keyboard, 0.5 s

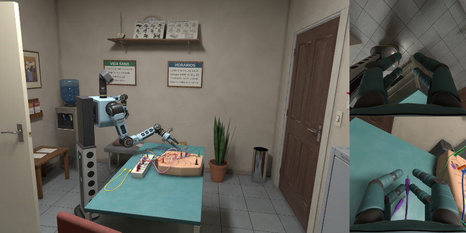R 26 614 1889, 79 54 -28, -4 -41 -91, 17, tips 18 -16 131, 19 17 131, -19 10 131, -19 -12 131. L -538 488 2365, -6 100 8, 81 0 59, 24, tips 19 20 131, 19 -20 131, -19 -20 131, -19 21 132. Base. Camera 693, 0 19 98, 100 -2 0

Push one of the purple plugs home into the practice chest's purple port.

R> d1 r51 s41 k24 q18 j21 L> s1 x1
